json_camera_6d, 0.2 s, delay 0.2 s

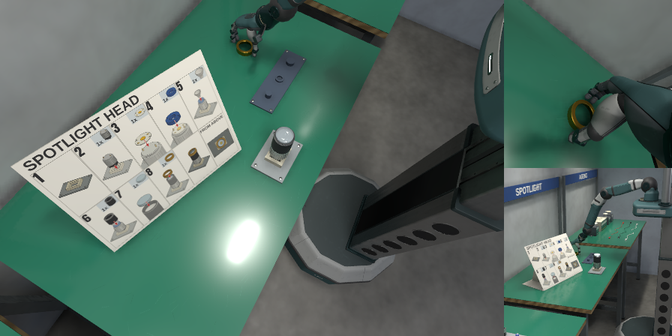R -24 -413 985, -8 40 91, -72 -66 22, 74, tips 15 2 124, 24 91 126, 6 91 125. Camera 757, 8 -39 -92
{"arm": {"position": [-0.024, -0.413, 0.985], "rotation": [-0.691, 0.640, -0.336, -0.719, -0.658, 0.224], "gripper": 0.074, "thumb": [0.015, 0.002, 0.124], "index": [0.024, 0.091, 0.126], "middle": [0.006, 0.091, 0.125]}}

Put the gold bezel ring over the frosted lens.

{"arm": {"position": [-0.024, -0.413, 0.985], "rotation": [-0.691, 0.640, -0.336, -0.719, -0.659, 0.222], "gripper": 0.065, "thumb": [0.015, 0.007, 0.124], "index": [0.024, 0.087, 0.126], "middle": [0.006, 0.086, 0.125]}}
